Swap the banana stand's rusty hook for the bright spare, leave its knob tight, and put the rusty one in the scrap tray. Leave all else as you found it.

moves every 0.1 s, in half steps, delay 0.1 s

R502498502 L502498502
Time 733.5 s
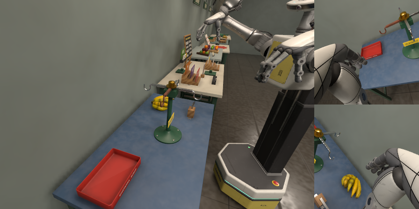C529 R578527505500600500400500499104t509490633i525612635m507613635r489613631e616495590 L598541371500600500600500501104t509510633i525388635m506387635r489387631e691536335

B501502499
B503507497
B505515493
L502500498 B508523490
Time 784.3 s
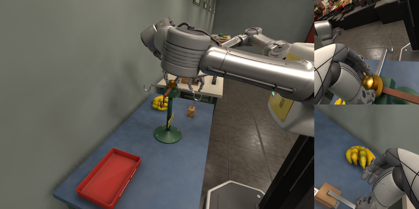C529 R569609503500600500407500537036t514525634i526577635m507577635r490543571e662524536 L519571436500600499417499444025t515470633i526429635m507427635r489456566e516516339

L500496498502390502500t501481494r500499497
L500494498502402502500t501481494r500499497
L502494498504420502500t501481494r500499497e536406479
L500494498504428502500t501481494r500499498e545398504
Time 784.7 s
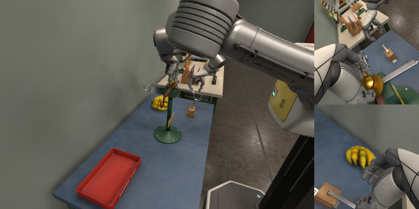C529 R569609503500600500407500537036t514525634i526577635m507577635r490543571e662524536 L519571436500600498471498404025t515470634i526429635m506428635r489455563e520502329

L500494496502432502500t501481494e535428509
L502494496500434500500t501481494r500498499e508484499
L502494496502432500500t501481494
L500494496502424502500t501481494
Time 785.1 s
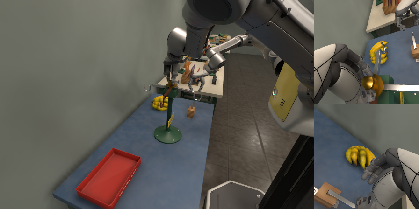C529 R569609503500600500407500537036t514525634i526577635m507577635r490543571e662524536 L519571436501600499529499404025t515470634i526429635m506429635r489454560e526489328

L500494498500408502500t501481494
L500492498500396502500t500481494e512482571
L502494498500390502500t500481494e524470594
L500496498500388502500t500481494
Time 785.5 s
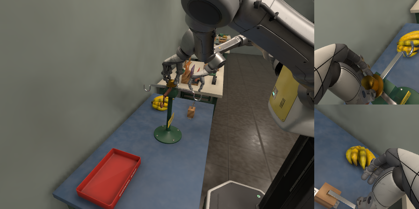C529 R569609503500600500407500537036t514525634i526577635m507577635r490543571e662524536 L519570436501600500578500438025t515469633i526429635m506428635r489453560e526488336

L500496498498388500500t500481494e538474613
L500496498498388500500t500481494
L500496496498390502500t500480494
L502496496498404502500t500480494e534504589
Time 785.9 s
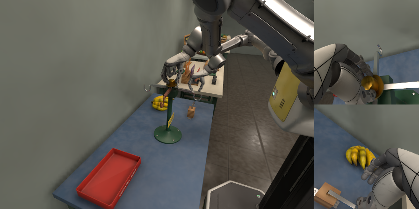C529 R569609503500600500407500537036t514525634i526577635m507577635r490543571e662524536 L519570436501600501599499517025t515470634i526430635m506429635r489453560e534483358

L502496496498444500500t500480494m501507497
Lt500480494
L501498494t500480494
L501498494498500500500t500480494
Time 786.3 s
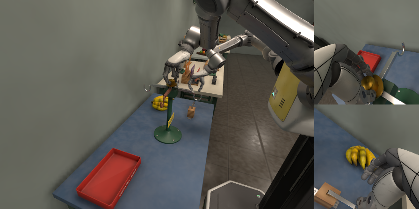C529 R569609503500600500407500537036t514525634i526577635m507577635r490543571e662524536 L519570436500600501581500558025t515470634i526430635m507429635r489453560e538483369

L502498496t500480494
Lt500480494
L502494496t500480494
L501476494t500480494
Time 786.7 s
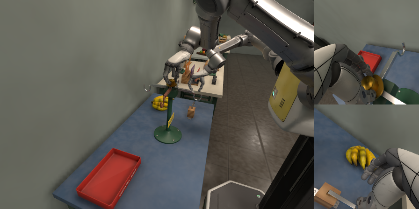C529 R569609503500600500407500537036t514525634i526577635m507577635r490543571e662524536 L519570436500600500581501558025t515470634i526430635m507429635r489453560e538483370

L499462488500502500500t500480494
L496462472500508500500t500480494m500508497
L490470451500516500500t500480494
L479482423500526498500t500480494
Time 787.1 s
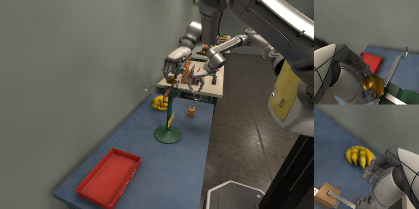C529 R569609503500600500407500537036t514525634i526577635m507577635r490543571e662524536 L518563433499600500584501555025t515470634i526430635m507428635r489453560e538479362

L472494402500532498500t500480494e474490386
L469498392500536500500t500481494e477496371
L471496390500536500500t499481494e482504363
L471496392500536498500t499481494e490514358
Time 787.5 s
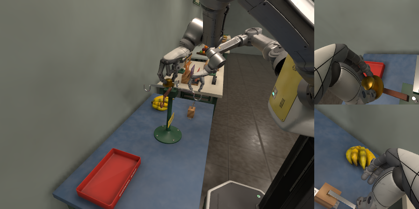C529 R569609503500600500407500537036t514525634i526577635m507577635r490543571e662524536 L512562412500600500595500532025t515470634i526430635m507428635r489453560e533478333

L471500394500536498500t499481494e500524357
L471508394500536500500t499481494e508534357
L474522402500536500500t499481494e511544369
L477552418500532500500t499481494e505556393
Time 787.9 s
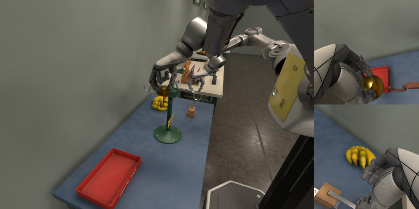C529 R569609503500600500407500537036t514525634i526577635m507577635r490543571e662524536 L505564389500600500600500505025t515470633i526430635m507428635r489453560e534485302

L483578439500528500500t499481494e496564426
L491596467500520500500t499481494e481566465
L499606488500514500500t499481494e469566495
L502608498500512500500t499481494e464568507
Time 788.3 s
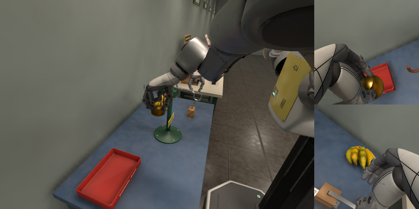C529 R569609503500600500407500537036t514525634i526577635m507577635r490543571e662524536 L502579378500600499599500487025t515470633i526430635m507428635r489453560e533495292

L502608500502510500500t499481494e465574513
L502608500502510500500t499481494e467574515
L502608498502510502500t499481494e471576515
L502608498502510502500t499481494m500509496e475580512
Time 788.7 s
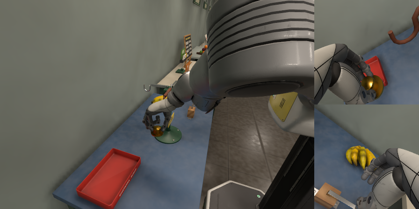C529 R569609503500600500407500537036t514525634i526577635m507577635r490543571e662524536 L502606378500600499597499477025t515470633i526430635m507428635r489453560e524514295

L502606500502510500500t499481494e479582514
L502608500502510500500t499481494i498509497e481580516
L500604500500510500500t499481494e485580513
L500594500500510500500t499481494e489572517
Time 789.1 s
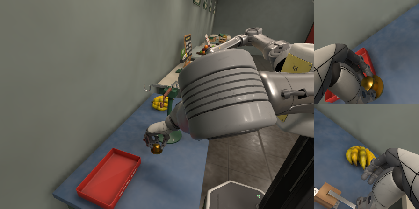C529 R569609503500600500407500537036t514525634i526577635m507577635r490543571e662524536 L502630378500600499595499469025t515470633i526430635m507428634r489453560e521532297

L502580502502508500500t499481494e493564515
L500558502502504502500t499481494e497550510
L500540500502502502500t499481494e499534506
L502528500t499481494e499528508
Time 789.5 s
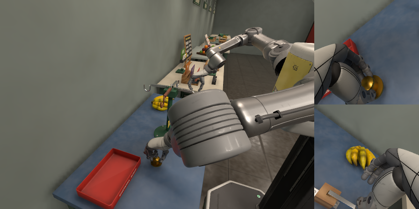C529 R569609503500600500407500537036t514525634i526577635m507577635r490543571e662524536 L502646378500600499593500464025t515470633i526430635m507428634r489453560e520543299

L500520500t499481494e499518506
L500508500t499481494e499508506
Lt499480494m500508497
Lt499480494
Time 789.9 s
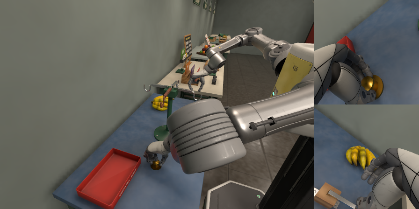C529 R569609503500600500407500537036t514525634i526577635m507577635r490543571e662524536 L502650378500600500593500464025t515471634i526430635m507429634r489453560e520545300

Lt499480494
L500504498t499487497i499505499m500505499
Lt500497500i500501500m500501500
Lt500501500i500499500m500499500
hold
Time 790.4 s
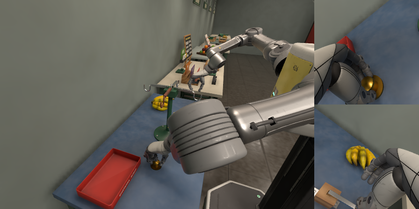C529 R569609503500600500407500537036t514525634i526577635m507577635r490543571e662524536 L502650378500600500593500464027t515472634i526430635m507428634r489453560e520545300

Li500499500m500499500
Lt500500499i500499500m500499500
L502494498
L502476500
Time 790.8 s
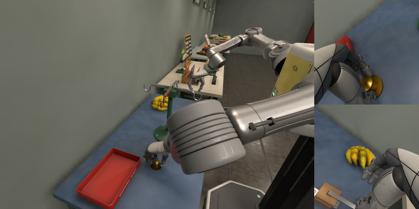C529 R569609503500600500407500537036t514525634i526577635m507577635r490543571e662524536 L502650378500600500593500464030t515473633i526428635m507426634r489453560e520545300

L500458500
L502440498e501452492
L502426498500502500500t500500501i500498500r500502504e503438488
L500410500m500499501r500501505e507428487
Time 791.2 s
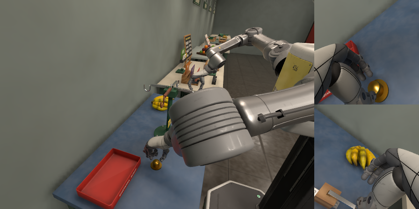C529 R569609503500600500407500537036t514525634i526577635m507577635r490543571e662524536 L502638378500600500593500463030t515473633i526428635m507426634r489454561e520535297

L500400500t500501501i499497501r500501506e513426483
L502392498m500499501r500501506e517418485
L502392498r500501505e521418484
L500392498r500502504e525422484
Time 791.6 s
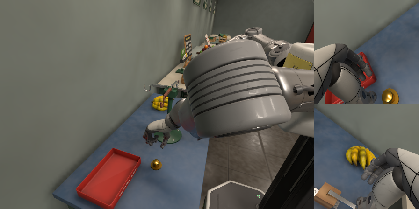C529 R569609503500600500407500537036t514525634i526577635m507577635r490543571e662524536 L502618378500600500593500463033t515474634i525425636m507425635r489455568e523523294

L500394498e529426483
L502392500e531426485
L502392500e535428487
L502392500e537432487
